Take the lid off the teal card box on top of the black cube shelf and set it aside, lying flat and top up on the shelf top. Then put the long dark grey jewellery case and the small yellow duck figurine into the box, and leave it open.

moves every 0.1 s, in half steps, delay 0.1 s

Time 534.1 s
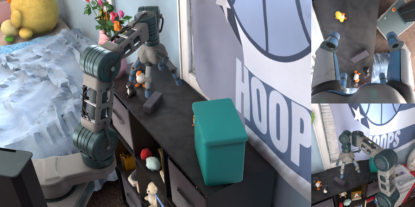C536 R488714584500600500404500527161t500407658i593500658m500593658r407500658e451658526

hold
Rt500508504i496500502m500496502r504500502
Rt500540511i480500508m500480508r520500508
Rt500574507i455500511m500455511r545500511
Rt500597489i444500508m500444508r556500508
Rt500583474i449500503m500449503r551500503
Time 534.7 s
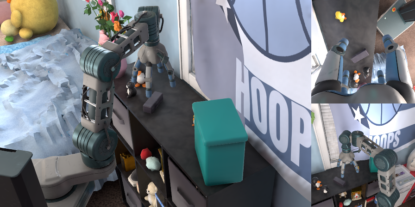C536 R488714584500600500404500527111t500445668i575500665m500575665r425500665e451658526

Rt500549477
Rt500519488i493500500m500493500r507500500
Rt500507494i498500499m500496499r502500499
Rt500499500i493500493m500488492r507500493
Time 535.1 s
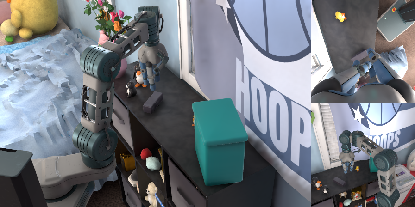C536 R488714584500600500404500527000t500521648i528500668m500534669r472500668e451658526

Rt500489506i490500478m500485477r510500478
Rt500480509i493500461m500489460r507500461
Rt500483508i499500465m500491463r501500465
Rt500489505i503500475m500493471r497500475
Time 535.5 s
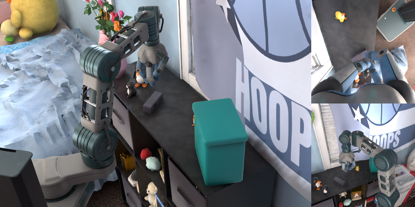C536 R488714584500600500404500527000t500515651i518500650m500529655r482500650e451658526

Rt500493502i502500492m500501490r498500492
Rt500496501i502500496m500502496r498500496
Rt500495501i499500499m500499498r501500499
Rt500490501i495500502m500495502r505500502
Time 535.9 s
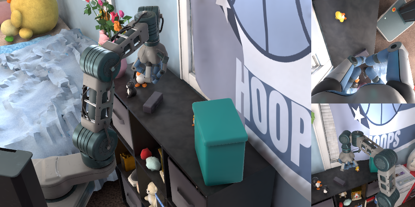C536 R488714584500600500404500527004t500500657i521500627m500522627r479500627e451658526

Ri495500502m500504505r505500502
Rt500483505i495500502m500511507r505500502
Rt500477507i494500501m500511507r506500501
Rt500477506i494500500m500509506r506500500
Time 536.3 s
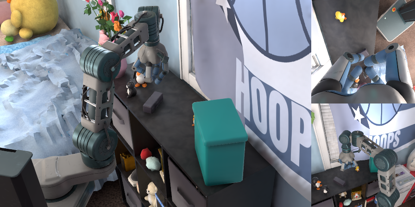C536 R488714584500600500404500527017t500489659i516500629m500524631r484500629e451658526

Rt500479504i493500499m500506505r507500499
Rt500480502i493500497m500505504r507500497
Rt500480500i493500496m500505504r507500496
Rt500481499i493500496m500504504r507500496
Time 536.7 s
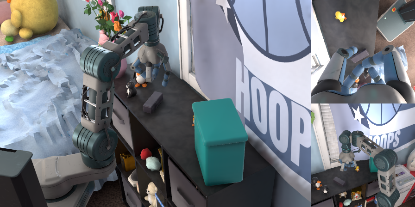C536 R488714584500600500404500527059t500457666i508500628m500534638r492500628e451658526

Rt500481498i493500495m500504504r507500495
Rt500480497i492500495m500504504r508500495
Rt500480496m500504504
Rt500481495m500504503
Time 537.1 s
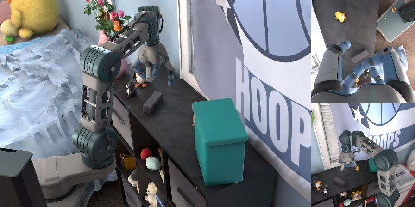C536 R488714584500600500404500527088t500432663i507500628m500539643r493500628e451658526

R500494500t500484495m500504503e500494500
R500480500i492500493m500505503r508500493e500480500
R500466500m500505503e500466500
R500460500m500505503e500462500
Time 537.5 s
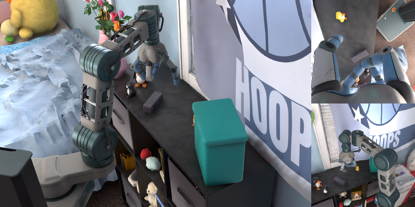C536 R488711584500600500404500527112t500414658i507500629m500544647r493500629e451654526

R500468500m500504503e502468501
R500482500m500504503e502482501
Rm500504503
Rm500505502
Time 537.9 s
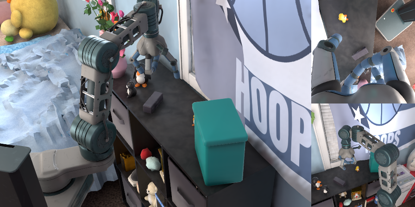C536 R488705584500600500404500527118t500413658i507500629m500550651r493500629e451649526

Rm500505502
Rm500505502
R501500498500502500500m500505502
R514498482500520500500m500505502
R530494460500544500500m500505502
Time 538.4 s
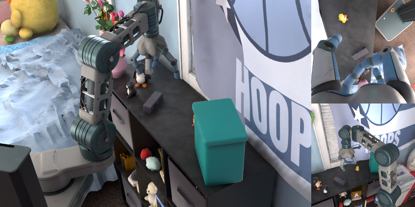C536 R488706584500600500404500529125t500413658i507500629m500557654r493500629e451649526

R540492447500558500500m500505502
R541492445500562500500m500505502
R541490445500562500500m500505501
R541488445501562498500m500505501
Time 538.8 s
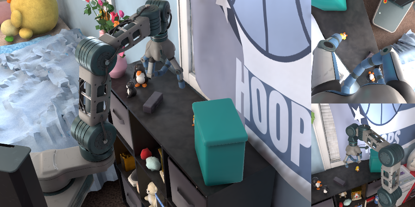C536 R497705572500600500425500566131t500413658i507500629m500563656r493500629e450648521

R541488445501560498500m500506501
R541486445498560499500m500505501
R541486445498562499500m500505501
R542488448500562500500m500505501
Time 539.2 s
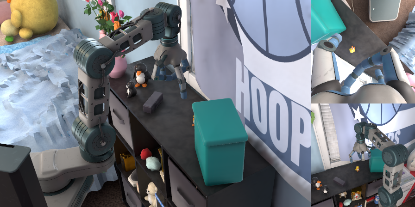C536 R506703559501600500468500595138t500413658i507500629m500570657r493500629e449648516

R542488446500560500500m500505501
R541488445500560500500m500505500
R540488447501560498500m500506500
R541488445501560498500m500506500
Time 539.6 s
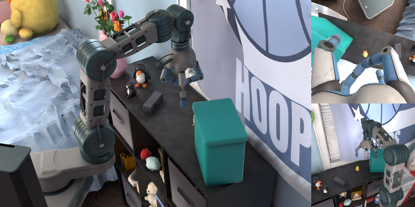C536 R514701549501600500507500600143t500413658i507500629m500575658r493500629e451648515

R542488446500560500500m500505500
R542490446500562500500m500505500
R541492445501562498500m500505500
R541492445501560498500m500505500
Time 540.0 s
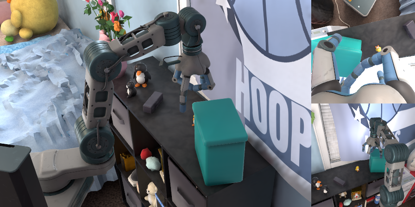C536 R523699537501600500551499586150t500413658i507500629m500582658r493500629e455649514

R541492445501560498500m500505500
R541490443500560500500
R542488441500560500500
R545484440500560500500
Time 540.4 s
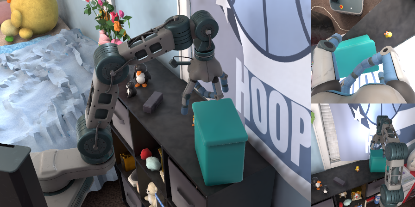C536 R532697525501600500584499555156t500413658i507500629m500587658r493500629e461650512

R543482444499556502500
R538484451499548502500
R527488463500534500500
R516492476500522500500
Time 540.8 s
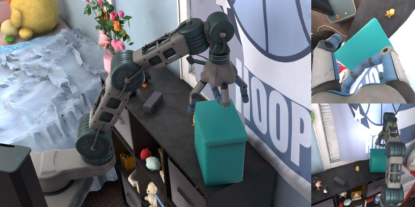C536 R540693513500600500598500519156t500413658i507500629m500588658r493500629e473655509

R508494490500512500500
R505498498
hold
hold
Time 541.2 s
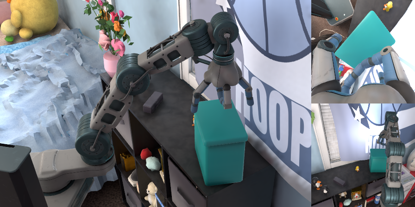C536 R542692511500600500599500511156t500413658i507500629m500588658r493500629e476658508

R492522510i495500495r505500495
R485546518
R485552516
R493548506
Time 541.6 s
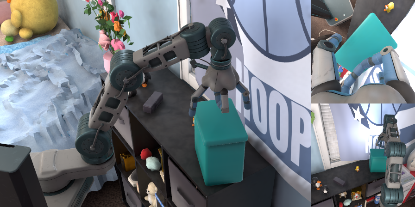C536 R540699513500600500599500511156t500413658i507500629m500588658r493500629e472655509

R500544500
R500534500
R499518502
hold
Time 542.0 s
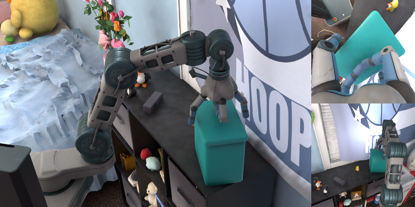C536 R540707514500600500599500511156t500413658i507500629m500588658r493500629e468653510

R500500500
hold
Rt500504500m500500499
Rm500497500
Rt500504500m500496501
Rt500505500m500495501
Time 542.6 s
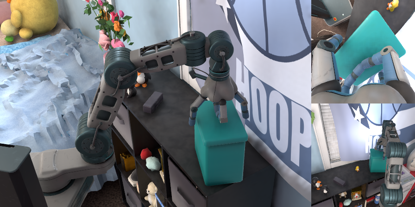C536 R540707514500600500599500511151t500417658i507500629m500586658r493500629e468653510

Rt500505500m500495501
Rt500505500
Rm500497500
Rm500497500
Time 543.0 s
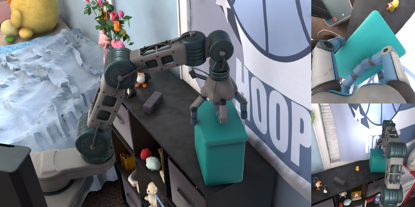C536 R540707514500600500599500511139t500423658i507500629m500580659r493500629e468653510

Rm500497500
Rt500500499m500497500
Rm500497500
Rm500497500
Rm500497500
R500498500m500497500
R498488499t500501501m500497500
R498476499
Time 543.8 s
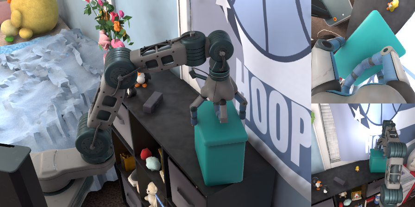C536 R540707514500600500599500511134t500423657i507500629m500576659r493500629e468653510

R500466500t500502502
R500460500t500503502
R499458502t500504501
R493460508499498502500
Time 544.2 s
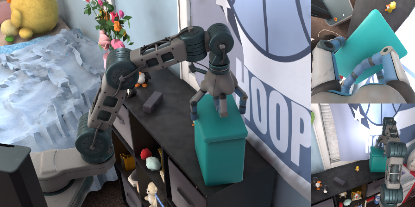C536 R540700514500600500599500511133t500423659i507500629m500575658r493500629e470654510

R463468535499492502500
R430478565500484500500e433470519
R410480583500480500500
R410482583500478500500
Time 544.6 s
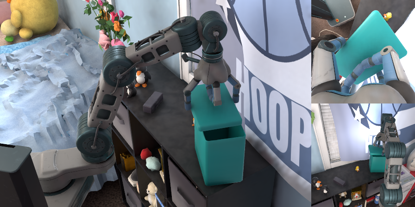C536 R532694521500600500598500517133t500425659i507500629m500576658r493500629e464651512

R413484582500478500500
R413486582499480502500
R418492578501482503500
R429506573501482503500
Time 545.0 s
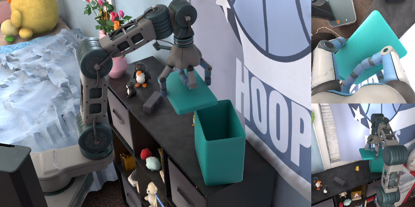C536 R511690541501600499594500534133t500425659i507500629m500576658r493500629e444647518

R441522565499484502500
R450536558500486500500
R463554550502490501500
R475570542501492503500
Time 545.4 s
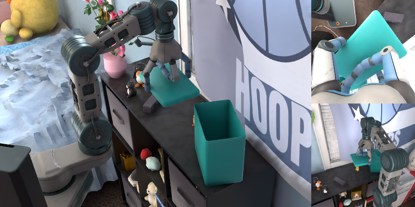C536 R500695553501600499590500543133t500425659i507500629m500576658r493500629e438647520

R487588534499494502500
R497602529500496500500e505500504
R503612527
R507616522503498499500
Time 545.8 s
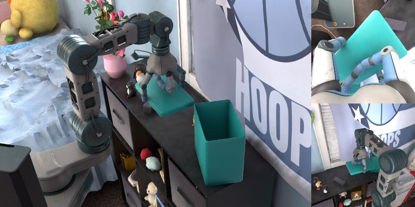C536 R496714561500600499588501548133t500425659i507500629m500576658r493500629e436647522

R507614520
R505608515
R503596510
R502584505
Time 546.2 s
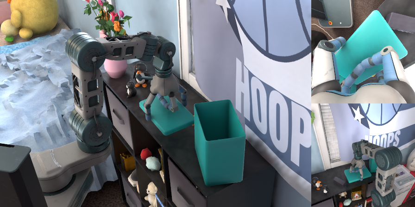C536 R498738565500600499587501549133t500425659i507500629m500576658r493500629e443647527

R502564501
R501544498
R500522500
R500506500500498500500
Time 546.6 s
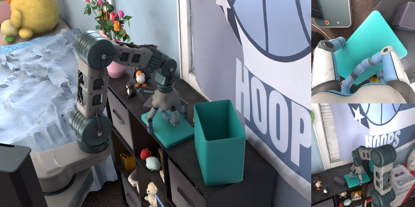C536 R498753565500600500587500549133t500425659i507500629m500576658r493500629e448649531

R500500500
hold
Rt500496501m500501501
Rt500498501m500500501
Rt500499501m500499501
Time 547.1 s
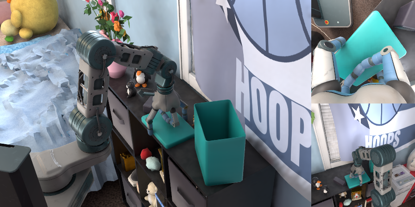C536 R498754566500600500587500549137t500422659i507500629m500577659r493500629e449649531

Rt500495500m500501501
Rt500494499m500503500
Rm500504500
Rt500497499m500506499
Rt500497499m500506499
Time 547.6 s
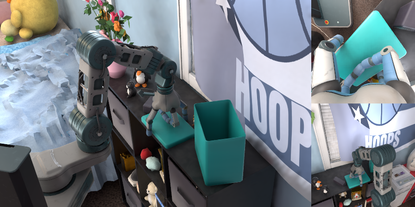C536 R498754566500600500587500549145t500417659i507500629m500580659r493500629e449649531

Rt500497499m500506499
Rm500504499
hold
Rt500499500
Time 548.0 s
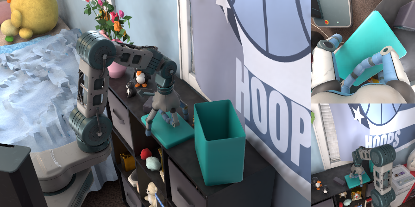C536 R498754566500600500587500549154t500414658i507500629m500586658r493500629e449649531

hold
R500494500
R499466502500502500500
R495436509500508500500
R484426537500528500500
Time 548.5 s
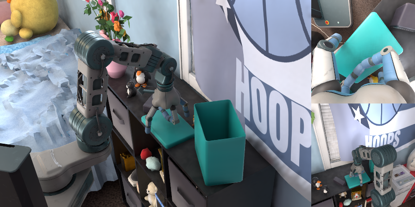C536 R498749566500600500588500548155t500413658i507500629m500587658r493500629e447648530

R474432567500550500500
R467452586499562502500
R466470588499566502500
R466484588500566500500
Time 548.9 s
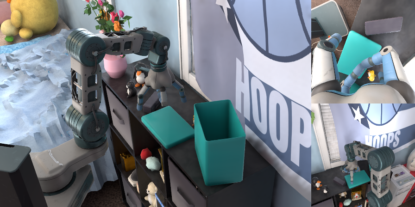C536 R491736582500600500600500507155t500413658i507500629m500587658r493500629e440648537

R465492590500566500500
R465494590500566500500
R469494580500560500500
R481496550500538500500
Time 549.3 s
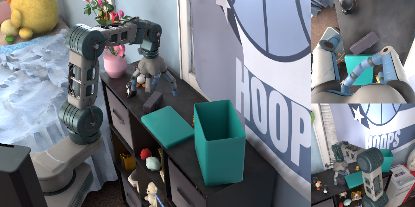C536 R484734601500600499592500460155t500413658i507500629m500587658r493500629e438650549

hold
R500500500
hold
Rt500505500m500498500
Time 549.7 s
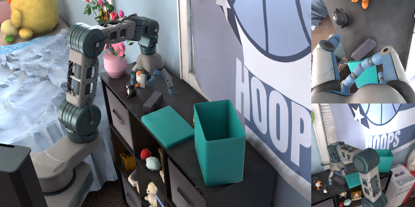C536 R483734603500600500589500455155t500413658i507500629m500587658r493500629e438650551

Rt500517504m500490503
Rt500517503
Rt500517502m500490502
Rt500517501m500490502
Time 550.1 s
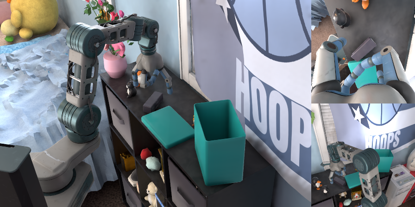C536 R483734603500600500589500455128t500431661i507500629m500578660r493500629e438650551

Rt500517500m500490502
Rt500517499m500490501
Rt500512498m500490501
Rt500509498m500490501
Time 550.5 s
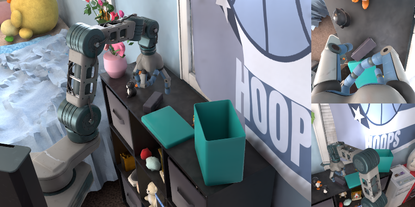C536 R483734603500600500589500455099t500450661i507500629m500568662r493500629e438650551

Rt500507497m500490500
Rt500505498m500490500
Rm500492500
Rm500493499
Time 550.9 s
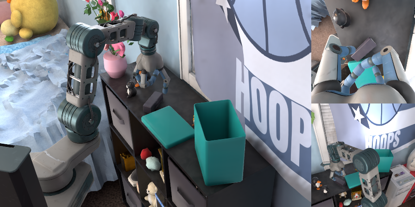C536 R483734603500600500589500455079t500458658i507500629m500556662r493500629e438650551

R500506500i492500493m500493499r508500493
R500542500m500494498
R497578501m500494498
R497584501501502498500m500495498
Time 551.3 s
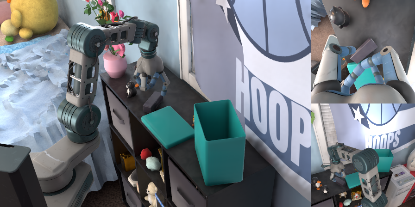C536 R483742603499600499589500455070t500459658i507500629m500548660r493500629e439651553

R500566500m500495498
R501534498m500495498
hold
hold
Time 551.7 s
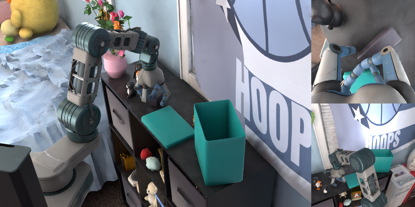C536 R483751603500600500589500454065t500459658i507500629m500542658r493500629e441652555

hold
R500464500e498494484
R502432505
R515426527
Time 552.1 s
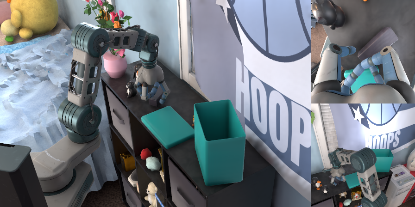C536 R483746603501600500589499454064t500459658i507500629m500541658r493500629e441652554

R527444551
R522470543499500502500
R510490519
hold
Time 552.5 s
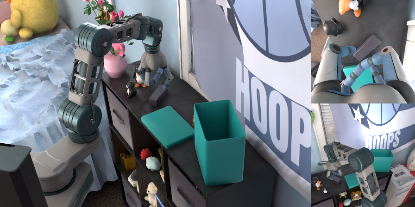C536 R487736611500600500589500454064t500459658i507500629m500541658r493500629e443654557

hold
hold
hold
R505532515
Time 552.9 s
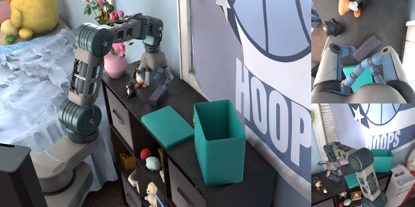C536 R487736611500600500589500454064t500459658i507500629m500541658r493500629e443654557

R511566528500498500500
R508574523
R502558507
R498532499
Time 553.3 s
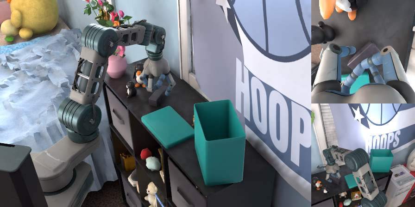C536 R489750615500600500589500455064t500459658i507500629m500541658r493500629e447658563

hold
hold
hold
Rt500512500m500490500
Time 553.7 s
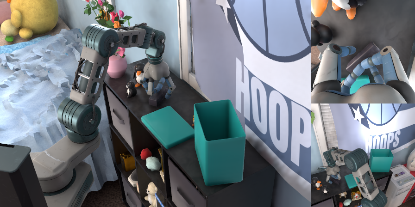C536 R489751615500600500589500455064t500459658i507500629m500541658r493500629e447658563

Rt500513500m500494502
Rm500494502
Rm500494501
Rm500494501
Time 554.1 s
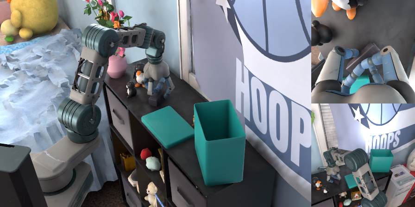C536 R489751615500600500589500455045t500471658i507500629m500535660r493500629e447658563

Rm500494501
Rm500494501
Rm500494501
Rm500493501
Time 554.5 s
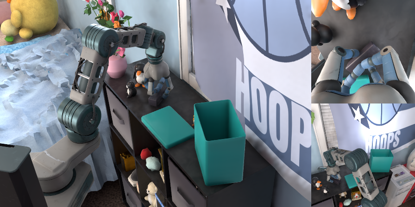C536 R489751615500600500589500455038t500471658i507500629m500528661r493500629e447658563

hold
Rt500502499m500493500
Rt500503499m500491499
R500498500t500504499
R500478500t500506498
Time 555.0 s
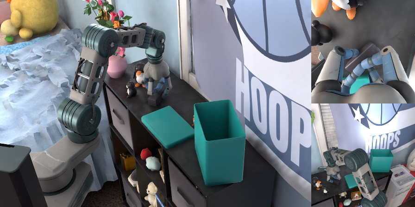C536 R489751615500600500589500455036t500470658i507500629m500525663r493500629e447658563

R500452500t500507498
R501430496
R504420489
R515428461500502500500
